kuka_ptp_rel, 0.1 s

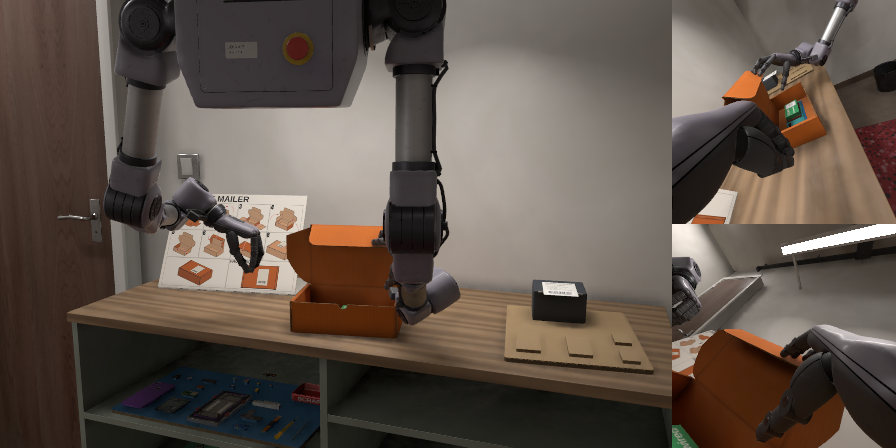R joints -13 0 67 -36 58 29, 423 -149 157, 79 47 -40, 34 21 92, 96, tips 15 -12 123, 25 96 127, 5 108 125, -17 112 120, -40 102 103. L joints 8 17 73 -116 87 88, 413 175 138, -6 -18 -98, -12 98 -17, 0, tips 15 -41 125, 21 -52 125, 5 -50 125, -11 -51 122, -29 -52 109. Torso joints 697. Base. Camera -1072 -241 498, 98 13 -17, 13 -99 -1

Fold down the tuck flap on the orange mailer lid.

R: PTP_REL {A1 -3.88, A2 0.84, A3 6.44, A4 -1.89, A5 -3.59, A6 2.84}
R: SET_index({index_x 0.5, index_y 1.3, index_z -0.5})
R: SET_ring({ring_x 0.0, ring_y -1.3, ring_z -0.1})
